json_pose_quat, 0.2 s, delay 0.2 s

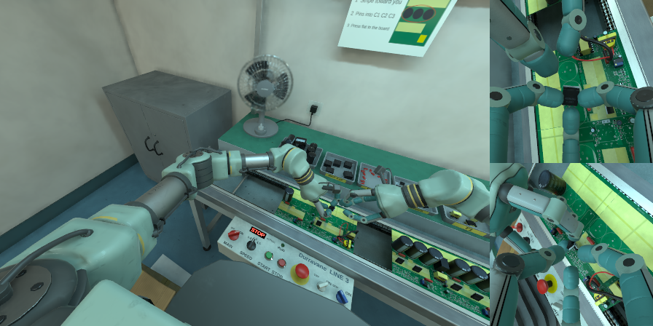R 540 -112 178, 0 71 -71, 0 -71 -71, 17, tips 0 -17 146, 14 8 146, -14 8 146. L 545 -74 135, 0 -71 -71, -100 -6 5, 15, tips 0 16 133, 15 -9 133, -11 -7 132. Base. Head 22 42. Camera 105 73 669, 68 26 -68, 38 -93 3
{"right": {"position": [0.540, -0.112, 0.178], "rotation": [0.383, -0.924, -0.001, -0.002], "gripper": 0.017, "thumb": [0.000, -0.017, 0.146], "index": [0.014, 0.008, 0.146], "middle": [-0.014, 0.008, 0.146]}, "left": {"position": [0.545, -0.074, 0.135], "rotation": [0.280, 0.679, -0.627, 0.260], "gripper": 0.015, "thumb": [0.000, 0.016, 0.133], "index": [0.015, -0.009, 0.133], "middle": [-0.011, -0.007, 0.132]}, "base": [0.000, 0.000, 0.000], "head": [0.385, 0.734]}

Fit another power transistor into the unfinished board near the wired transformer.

{"right": {"position": [0.549, -0.118, 0.163], "rotation": [0.383, -0.924, 0.000, -0.003], "index": [0.015, 0.008, 0.146]}, "left": {"position": [0.553, -0.080, 0.121], "rotation": [0.278, 0.680, -0.626, 0.262], "gripper": 0.000, "thumb": [0.000, 0.012, 0.130], "index": [0.008, -0.003, 0.127], "middle": [-0.008, -0.006, 0.130]}, "head": [0.384, 0.734]}
